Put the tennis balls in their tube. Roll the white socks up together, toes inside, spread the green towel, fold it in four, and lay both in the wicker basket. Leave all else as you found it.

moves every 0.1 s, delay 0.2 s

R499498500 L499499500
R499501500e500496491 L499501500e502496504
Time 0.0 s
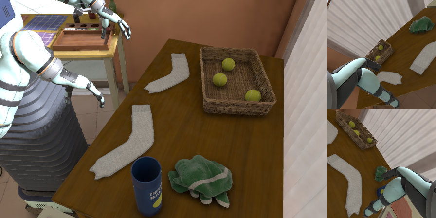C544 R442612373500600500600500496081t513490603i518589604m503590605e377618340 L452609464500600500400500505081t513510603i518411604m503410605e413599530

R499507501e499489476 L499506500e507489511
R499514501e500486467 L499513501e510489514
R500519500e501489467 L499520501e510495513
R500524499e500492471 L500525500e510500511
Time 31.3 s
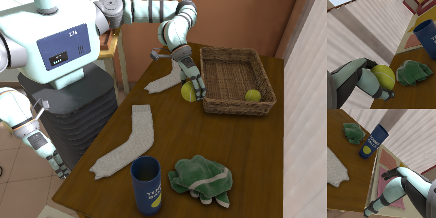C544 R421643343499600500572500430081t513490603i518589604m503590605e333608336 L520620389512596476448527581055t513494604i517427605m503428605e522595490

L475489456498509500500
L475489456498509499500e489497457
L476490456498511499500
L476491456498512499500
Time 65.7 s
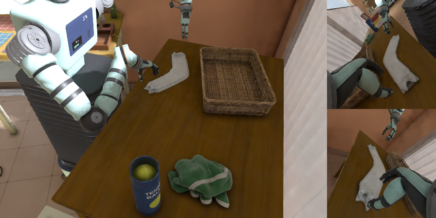C544 R481663473510599507580488558058t513504605i518575605m503575605e436647389 L527649550500600500495500600044t513489604i518433605m503432605e463586596

R500524499
R501523499
R501520499
R500511499
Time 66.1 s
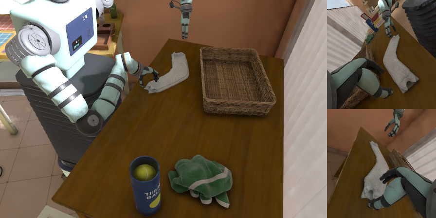C544 R482673473510599507581487558058t513504605i518575605m503575605e432651389 L527650550500600500495500600044t513489604i518433605m503432605e463586596

hold
hold
hold
R500501500t500505500i500494500m500495500
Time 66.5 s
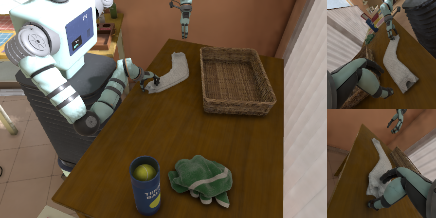C544 R482678473510599507581488558058t513504605i518575605m503575605e430652389 L527650550500600500495500600044t513489604i518433605m503432605e463587596

R501501501
R501501501t500505500i500494500m500495500
R501501501501500499500i500494500m500495500
R501501501t500506500i500495500m500495500
R502501501501500498500i500495500m500495500
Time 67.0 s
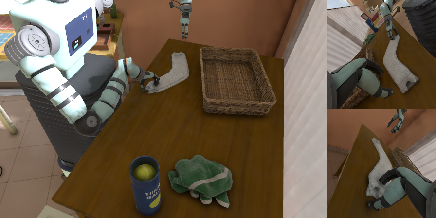C544 R483678473510599507581488558053t512504604i518569605m503570605e431652389 L527649550500600500495500600044t513489604i518433605m503432605e463587596

R502501502t500506500i500495500m500495500
R501501502502500498500t500506500i500496500m500495500
R501501501502500497500t500506500i500496500m500495500
R501502501502500497500t501506500i500496500m500495500
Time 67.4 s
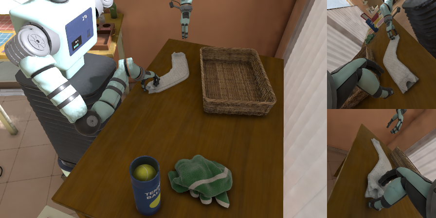C544 R484678474511599508581487558046t512505604i518563605m503564605e431652390 L527649550500600500495500600044t513489604i518433605m503432605e463587596

R501502501t501507500i500496500m500495500
R501502501502500497500i500496500m500495500
R502502501t501507500i500496500m500495500
R502502501502500497500i500496501m500495500
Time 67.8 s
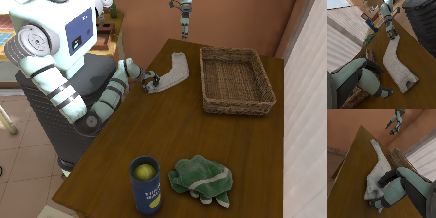C544 R484678474513599509580484558038t512508604i518558605m503558605e430653390 L527649550500600500495500600044t513489604i518433605m503432605e463587596

R502502501503500496500t500507500i500496500m500495499
R501502501503500496500i500495500m500494500
R501503501502500496500t500507501i500493500m500495500
R501503501502500496500m500495500
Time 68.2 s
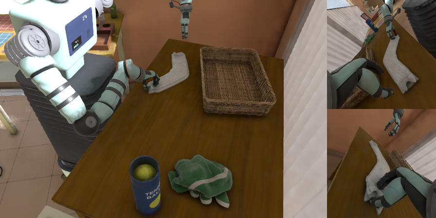C544 R485678475516598512580480557029t513510604i518553606m503552605e429653389 L527649550500600500495500600044t513489604i518433605m503432605e463587596

R502503501503500496500t500506501i500494500m500495500
R502504501503500496500t500507500i500493499m500495500
R502504501503501496500t500508500i500493499m500495500
R502504501503501496500t500508500i500494499m500494500
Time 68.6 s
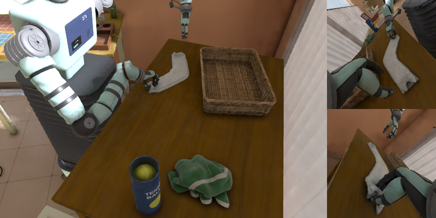C544 R486678475520597515578475557018t512516605i518546606m503546605e428654389 L527649550500600500495500600044t513489604i518433605m503432605e463587596

R502503501503500495500t500507500i500496499
R501503501503500495500t500506500
Rt500506500
Rt500505499i499497499m500496498
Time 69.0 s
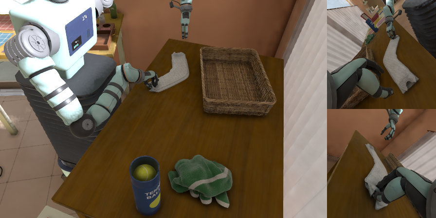C544 R487678476526595518577469555003t513524605i518540605m503540606e425655389 L527650550500600500495500600044t513489604i518433605m503432605e463587596

Rt501515495i499491496m501493496
Rt503523491i498485492m501490494
R501502500t503526489i497483491
R502497500499500502500i496484492m500489494
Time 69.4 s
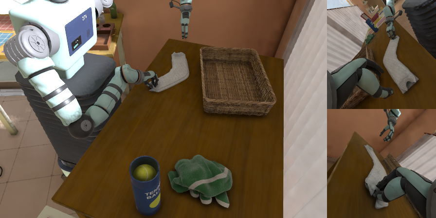C544 R487678476528594520576466555001t513526605i518540605m503540606e424656389 L527649550500600500495500600044t513489604i518433605m503432605e463587596

R503491501496500506500
R504484503493500509500
R505479504491500512500
R507481506491500513500m500490494e535477517
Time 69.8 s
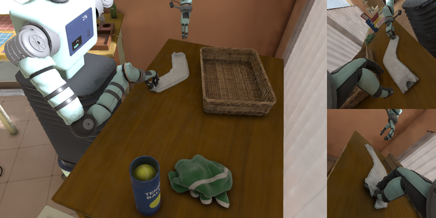C544 R488677476523596517578471556000t513526604i518539604m505540606e428655390 L527650550500600500495500600044t513489604i518433605m503432605e463587596

R510485508490500514500t503526489
R513489510490500514500t503527489
R515492511490500514500
R516495512490500514500
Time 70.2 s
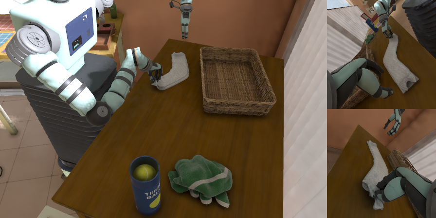C544 R491670479504600503581495558000t513526605i518539604m503539606e442646397 L527649550500600500495500600044t513489604i518433605m503432605e463586596

R517498513490500513500
R519503515491500511500
R520508515493500510500
R517512513496500506500e509484531
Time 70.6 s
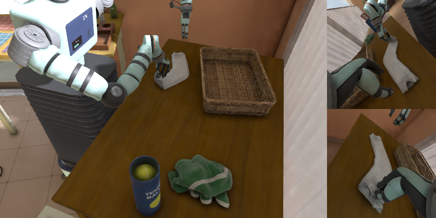C544 R498669484483598488579521557000t513526605i518539604m503539606e454635411 L527650550500600500495500600044t513489604i518433605m503432605e463586596

R513514509498500502500e506486520
R507508504
hold
R499499499
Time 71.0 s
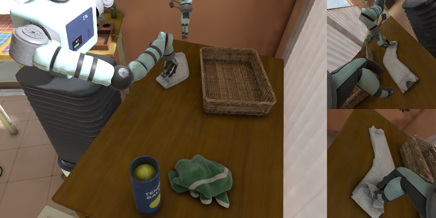C544 R506674489472594480576534555000t513526605i518538604m503538606e458627424 L527650551500600500495500600044t513489604i518433605m503432605e463586596

hold
Lt500501500i500499500
Rt502518494i499495497m501500498
Rt500499499i501516503m500518502
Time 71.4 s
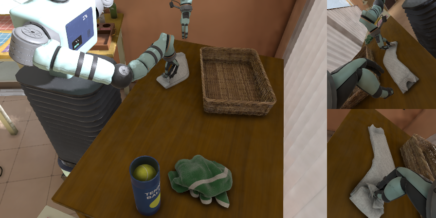C544 R506675490473594480576534555000t513526605i518538604m503538606e458627424 L527649550500600500495500600044t513489604i518433605m503432605e463586596

Rt500486500i500525501m500525500
Rt500482500i499526500m500522500
Rm501515499
Rt500493500
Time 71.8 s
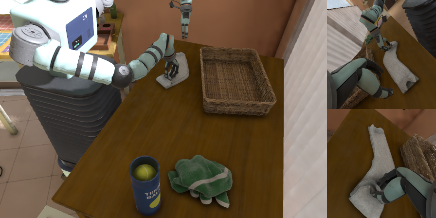C544 R506675490473594480576534555023t513521604i519556606m503557606e458627424 L527650550500600500495500600045t513490604i518432605m503432605e463586596

Rt500498500
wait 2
R499497500
R502490503e505489504 L499497500
R505480504e510477504 L499496500
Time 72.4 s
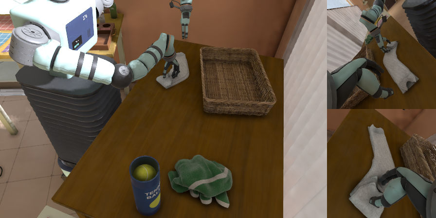C544 R506675490473594480576534555045t513511604i518568605m504568606e458627424 L527650550500600500495500600045t513490604i518432605m503432605e463586596

R504467499e513469495 L498496499
R499459491501501499500e512471484 L498496498500501500500
R491467474502502498500 L496496493500503500500
R485478458502502497500 L492497485501505499500
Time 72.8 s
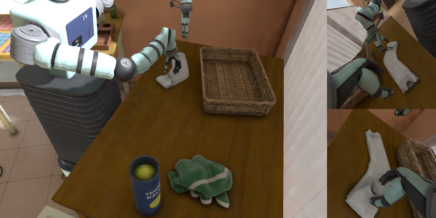C544 R508667491473594480577534555044t513511604i518568605m504568606e462618423 L527649551500600500495500600045t513490604i518432605m503432605e462586596

R482486451503502496500 L486502472502510499500
R482489449503503496500 L481506462502515499500
R482491449502503496500 L479509458502517499500
R482491450502503496500 L478510456502518498500e518516489
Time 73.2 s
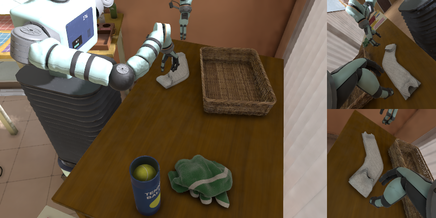C544 R503656476478596484580527554045t513511604i518568605m504568606e462615403 L524649544501600501505499600046t513490604i518432605m503432605e464587596

R482491450502503496500 L478509456502519499500
R481491449502503496500 L478509456502519499500
R481491448502503496500e466503455 L478510455502519499500
R482491449502502496500e461508459 L478509455502518499500
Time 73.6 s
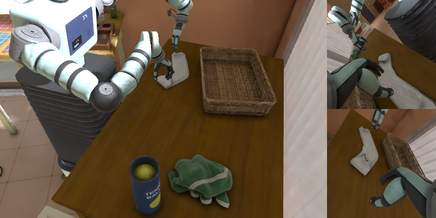C544 R496653454484598489584519551045t513511604i518568605m504568606e452616380 L516654525503600504531495595046t513490604i518432605m503432605e471594591

R482491449502502496500e457506462 L478509456502518498500
R482491449502503496500 L478509456502519498500
R482491449503503496500 L477509456502519499500
R482491450503503496500 L478510456502518499500
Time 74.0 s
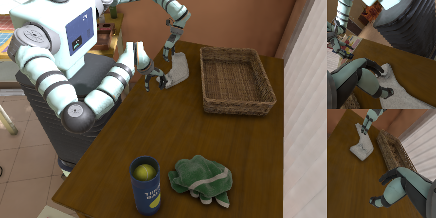C544 R489649432491599493587511548045t513511604i518568605m504568606e435617361 L506659506507600506557491582046t513490604i518432605m503432605e481603581

R482491450502503496500 L479513458502517499500
R482491450502503496500e445485479 L482516463502515499500
R482491451502503495500e444482484 L489521476501510499500
R482490451502503495500e445476489 L496525490
